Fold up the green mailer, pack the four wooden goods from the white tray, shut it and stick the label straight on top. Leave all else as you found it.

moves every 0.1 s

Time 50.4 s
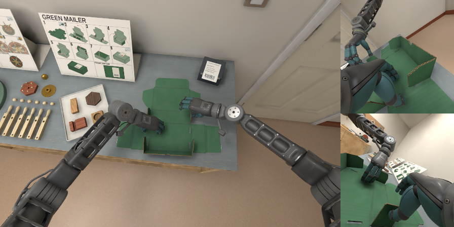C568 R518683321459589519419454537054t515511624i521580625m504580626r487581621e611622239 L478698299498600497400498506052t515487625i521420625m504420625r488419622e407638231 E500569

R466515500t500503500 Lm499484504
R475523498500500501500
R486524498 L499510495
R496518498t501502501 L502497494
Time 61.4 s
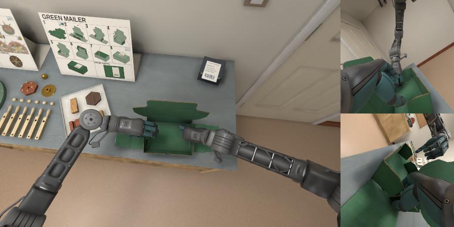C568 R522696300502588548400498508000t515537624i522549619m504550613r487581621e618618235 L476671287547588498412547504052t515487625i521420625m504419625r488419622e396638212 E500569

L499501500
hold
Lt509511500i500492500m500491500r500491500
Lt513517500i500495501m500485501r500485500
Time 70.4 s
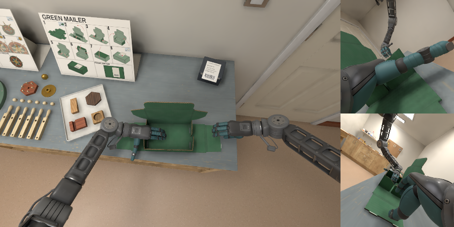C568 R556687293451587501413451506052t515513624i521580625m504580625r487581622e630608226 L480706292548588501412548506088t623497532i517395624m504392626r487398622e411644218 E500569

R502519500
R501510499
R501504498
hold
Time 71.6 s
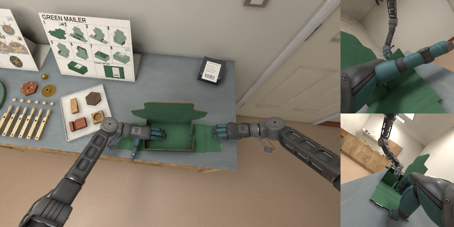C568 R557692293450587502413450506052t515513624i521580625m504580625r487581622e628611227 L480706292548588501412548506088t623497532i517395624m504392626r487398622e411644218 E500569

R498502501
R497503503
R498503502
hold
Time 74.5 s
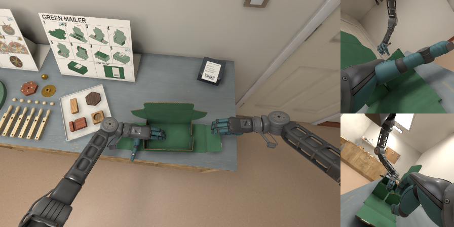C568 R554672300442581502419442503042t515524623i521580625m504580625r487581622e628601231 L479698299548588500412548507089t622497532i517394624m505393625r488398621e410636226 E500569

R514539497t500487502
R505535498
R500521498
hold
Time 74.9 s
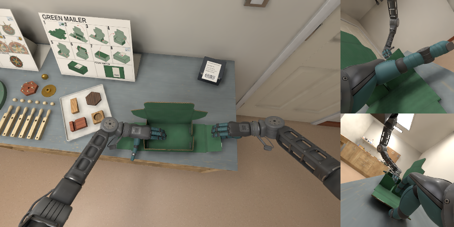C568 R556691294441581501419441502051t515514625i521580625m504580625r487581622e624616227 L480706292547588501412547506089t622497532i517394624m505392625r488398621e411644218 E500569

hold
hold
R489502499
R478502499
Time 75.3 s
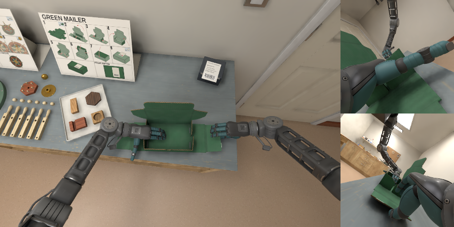C568 R553691294441581501419441502052t515514625i521580625m504580625r487581622e624617227 L480706292548588501412547506089t622497532i517394624m505393625r488398621e411644218 E500569

R470494499500500498500
R471484499500500497500e504493504
R473472500500500496500
R475466500500500495500
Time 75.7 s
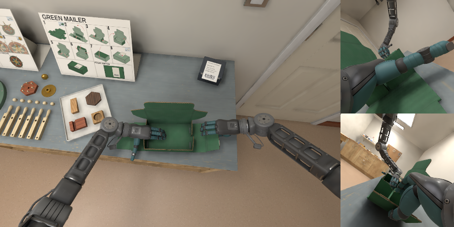C568 R541683294445584501416445502054t515511625i521580625m504580625r487581622e624615228 L480706292548588501412547506089t622497532i517394624m505392625r488398621e411644218 E500569

R473466500500500495500
R468469500500500496500t499502499
R463475500500500496500t499503499
R460481500500500495500e493496520
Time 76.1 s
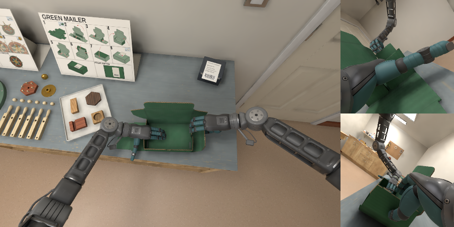C568 R528672295451587501413451502054t515511624i521580625m504580625r487581622e626610231 L480706292548588501412547506089t622497532i517394624m505392625r488398621e411644218 E500569

R457489499500500495500t499504500e489498524
R459494500500500495500
R473498499
hold
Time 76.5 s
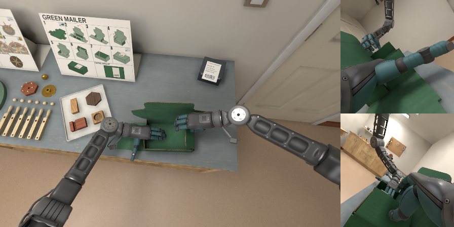C568 R514661302457590502410457502053t514512624i521580625m504580625r487581622e621602246 L479698299547588500412547507089t622497532i517394624m505392625r488398621e410636226 E500569

Rt500504500
R503499498
R516485498t501504500
R531472498
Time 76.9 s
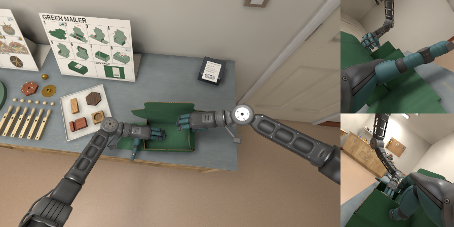C568 R518665295456590501410456502051t515515624i521580625m504580625r487581622e623609239 L480706292547588501412547507089t622497532i517394624m505392625r488398621e411644218 E500569

R545475496499500499500
R550488493499500497500
R553501492499500496500t500499500e520477478
R554509491500500496500t500498500e517479479
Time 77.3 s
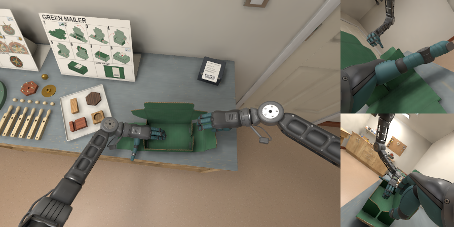C568 R539661293460592501408460502050t515516624i521580625m504580625r487581622e633599230 L480706292548588501412547506089t622497532i517394624m505392625r488398621e411644218 E500569

R554512491500500496500e514481480
R553514491499499496500t500498500
R551519492499499494500
R546526492500500491500
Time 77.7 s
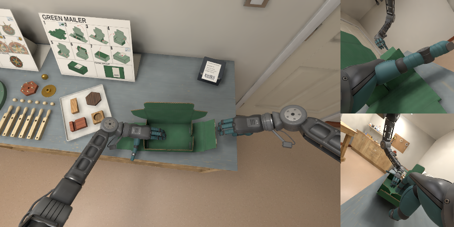C568 R561668290467594501406467501052t515514624i521580625m504580625r487581622e638592223 L480706292548588501412547507089t622497532i517394624m505392625r488398621e411644218 E500569

R535536494500500487500
R523543496499500484500
R511531498499500489500
hold
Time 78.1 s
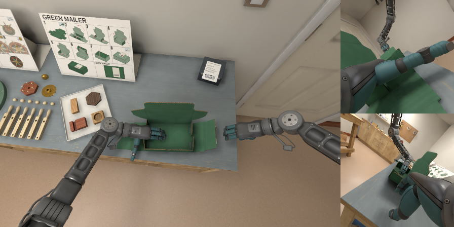C568 R570681289482598500402482502052t515513624i521580625m504580625r487581622e637594223 L480706292547588501412547506089t622497532i517394624m505392625r488398621e411644218 E500569

hold
hold
R490512501500500496500
R480522504500500494500
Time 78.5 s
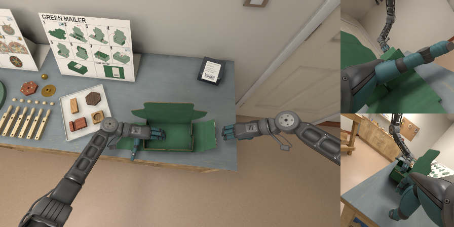C568 R567684290486599500401486502052t515513624i521580625m504580625r487581622e636595224 L480706292548588501412547507089t622497532i517394624m505393625r488398621e411644218 E500569

R470520503500500497500e488517518
R468510501500500502500
R466504500500500506500
R464502499500500508500
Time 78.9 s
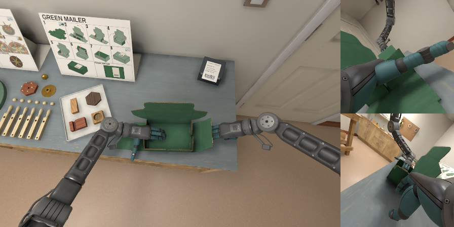C568 R553688291482598500402482502052t515513624i521580625m504580625r487581622e632602229 L480706292548588501412547507089t622497532i517394624m505392625r488398621e411644218 E500569

R464501499501500508500
R465499499501500509500
R468498499500500510500m501500500
R473497499500500509500
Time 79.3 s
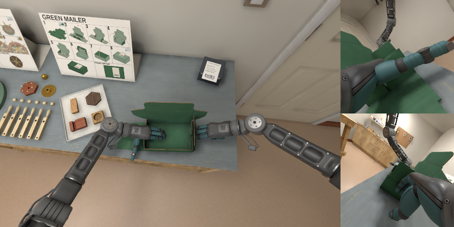C568 R539688291469595501405469502051t515513624i521580625m504579625r487581622e627609231 L480706292548588501412547507089t622497532i517394624m505392625r488398621e411644218 E500569

R484497499500500506500
R493498498m500503500
R498500498m500507501
Rm500509501
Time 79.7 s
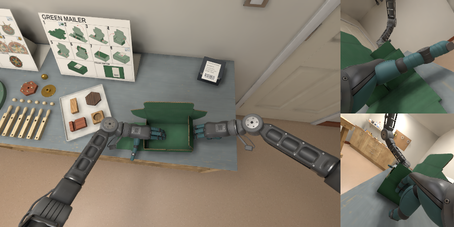C568 R536687291466594501406466502049t515513624i521580625m504574624r487581622e626611231 L480706292548588501412547507089t622497532i517394624m505393625r488398621e411644218 E500569

R498498499500500501500m500510501
R495487500500500508500m500511501e501499499
R490476502500499515500m499512501
R481477504501499516500m499513501
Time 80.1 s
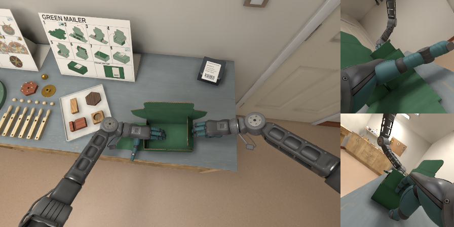C568 R533680292453588501412453501052t515513624i521579625m504581625r487581622e626611231 L480706292548588501412547507089t622497532i517394624m505393625r488398621e411644218 E500569

R474488503501500513500
R471500503503502504500
R473510503506503495500i500501500m500504501
R480512504511506491500i500502500m500499500
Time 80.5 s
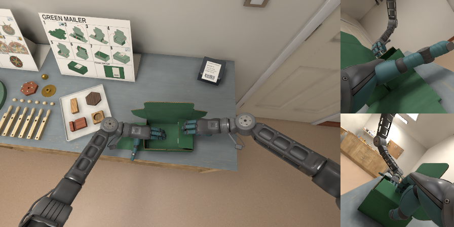C568 R522681295451587508413451501055t515513624i521579625m504588626r487581622e622616232 L480706292548588501412547507089t622498532i517394624m505393625r488398621e411644218 E500569

R489511502514507490500m500494500
R496510501515508490500
R497508502515507489500m500495500e506487508
R498506501511505491500i500500501e505485513
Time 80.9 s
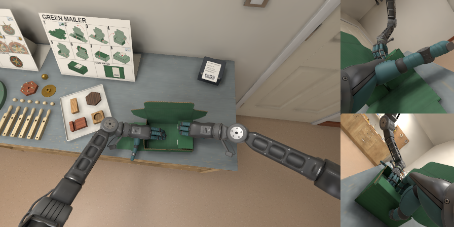C568 R520684297466589531407464501054t515513624i521582625m504581626r487581622e623614233 L480706292548588501412547507089t622498532i517394624m505393625r488398621e411644218 E500569

R500504501508503493500i500499501e503485515
R501504499506502494500e501486515
R500503499505501493500e500491511
R499503499505501493500i500498500
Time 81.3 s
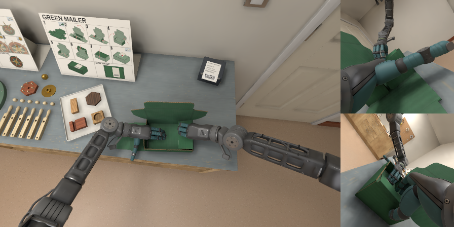C568 R519685297475588539404472501053t515513624i521582626m504580626r487581622e624608238 L480706292548588501412547507089t622498532i517394624m505393625r488398621e411644218 E500569

R499505499506501492500
R500506499508502490500i501498499
R501505500507502490500
R501503501504502494500
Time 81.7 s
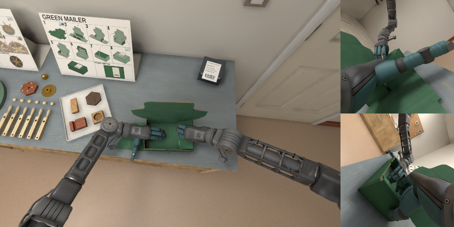C568 R520687298486587548401483501052t515513624i522580625m504580626r487581622e622616232 L480706292547588501412547507089t622498532i517394624m505392625r488398621e411644218 E500569

R502501501502501497500i500499500
hold
hold
R502505499502500497500t500505500i499499500m500495500r500495500
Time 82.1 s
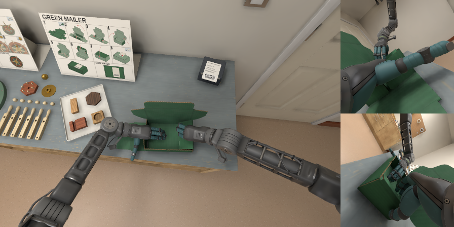C568 R520687299488586549401485502053t515513624i522581625m504580626r487581622e621617231 L480706292547588501412547507089t622498532i517394624m505392625r488398621e411644218 E500569

R503508499505500495500
R503510499506501494500t500505500m500495500r500495500
R502510500505501494500t500504500m500495500r500495500
R502511500504500495500t500504500m500495500r500495500
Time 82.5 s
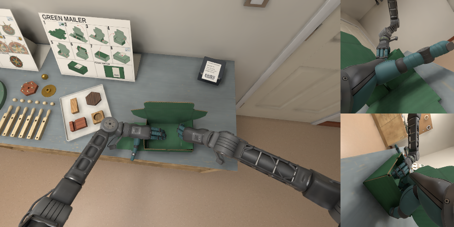C568 R521690299495583556400493502043t515519624i521581625m504574626r487574622e619621228 L480706292547588501412547507089t622498532i517394624m505392625r488398621e411644218 E500569

R502510500503500495500t500504500m500498500r500495500
R502509499502500494500t500504500m500501500r500495500
R502507499502500493500t500504500m500501500r500495500
R503505498501500493500t500504500r500495500
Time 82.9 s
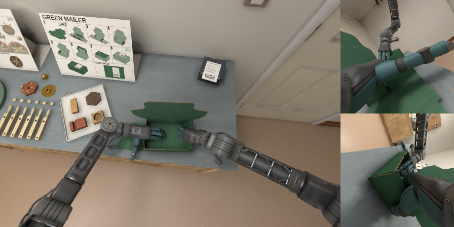C568 R522693300502581559400501501039t515523624i521580625m504574626r487568622e617624226 L480706292547588501412547507089t622498532i517394624m505392625r488398621e411644218 E500569

R504504498500500494500t500504500r500495500
R503502499t500504500r500495500
R503501498t500504500r500497500
R503501498t500504500r500500499
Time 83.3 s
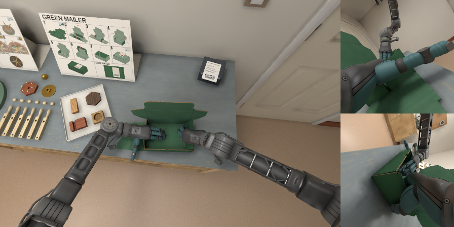C568 R523694300505581559400505501034t515528624i521580625m504574626r487565622e616625227 L480706292547588501412547507089t622498532i517394624m505392625r488398621e411644218 E500569

R504501498t500504500r500500499
Rt500504500
R503501499t500505498i500496500m500497499r500505500
R503500499500500501500t502518494i500488499m501492498
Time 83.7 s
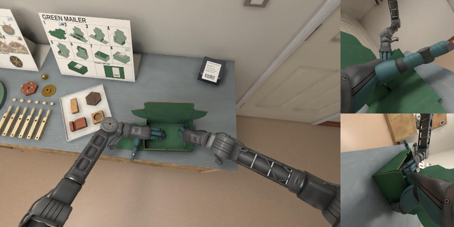C568 R523694300505581559400505501030t515532624i521579625m504574626r487568622e617624227 L480706292547588501412547507089t622498532i517394624m505392625r488398621e411644218 E500569

R503500499500500502500t503529487i500481497m501488496
R502500498500500502500t502522491i500486497m501491497
R500499498500500502500t502519493i500488498m500492498r501496499
R499499497500500502500t502520492i499487497m500491498
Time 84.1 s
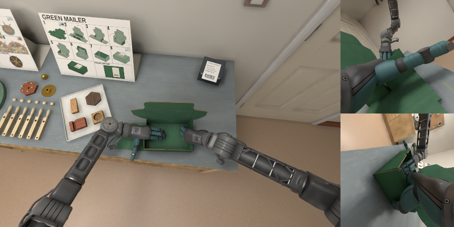C568 R524686306503581559400503502020t516537622i521573625m504570625r487569621e617616232 L479698299548588500412547507089t622498532i517394624m505393625r488398621e410636226 E500569

Rt503524490i499485497m500490498r501496499
Rt503527487i499484496m500490497r500496499
Rr500498500
R499499498t504529486i500484496m500488496r500498500
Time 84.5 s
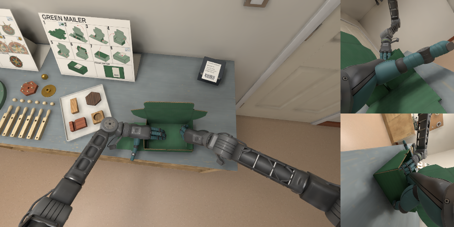C568 R524694300502581559400502501017t515538622i520571625m504569625r488565621e618623226 L480706292548588501412547507089t622498532i517394624m505393625r488398621e411644218 E500569

Ri500484496r500498500
Ri500484496r500497499
Rr500497499
hold
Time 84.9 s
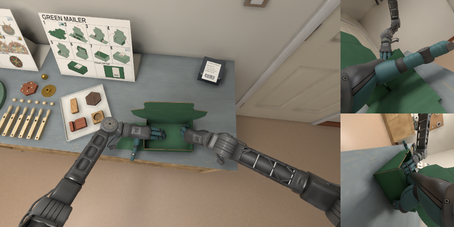C568 R524694300502581559400502501015t515538623i521570625m504567625r488564620e618623226 L480706292548588501412547507089t622498532i517394624m505393625r488398621e411644218 E500569

hold
R498498498505500499500
R498497497510500498500
R497496497514500496500
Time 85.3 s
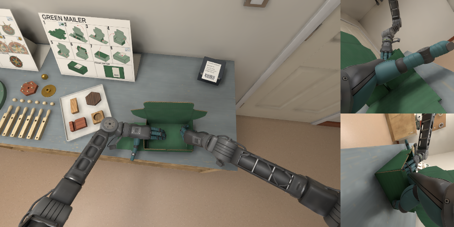C568 R524694300504575565400504501015t516539623i521570625m504567625r488564620e617625223 L480706292548588501412548507089t622498532i517394624m505392625r488398621e411644218 E500569

R497495498516499494500
R496496499517498493500
R497497499517498493500
R497500499512499495500t500528486m501493498r500500501
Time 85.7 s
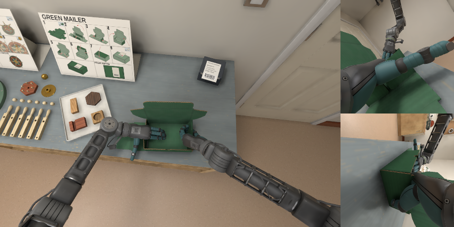C568 R524692300509559580401514501013t521539623i521568624m504564624r488562620e614631214 L480706292548588501412548507089t622498532i517394624m505393625r488398621e411644218 E500569

R497503498507499497500
R498508498t496529485m500496498r500501501
R498513498r500503501
R499516498t499530484m500496498r500504501
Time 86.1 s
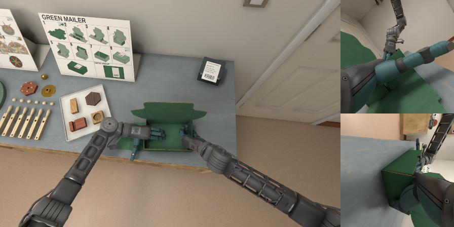C568 R524686307512559580401515503010t519537623i521564623m504561623r488564621e611625218 L479698299548588500412548507089t622498532i517395624m505393625r488398621e410636226 E500569

R499517498r500503500
R499516498505498500500r500499500
Rr500496499
R499515499t503530485
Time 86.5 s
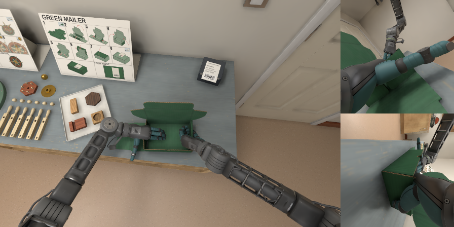C568 R524687306514560579402517504006t516537623i520558622m504558622r488563621e610625218 L479698299548588501412548508089t622498532i517395624m505393625r488398621e410636225 E500569

Rr500501500
Rr500503501
hold
Rt503524490i500498500r500501500
Rt501508497i500499500r500499499
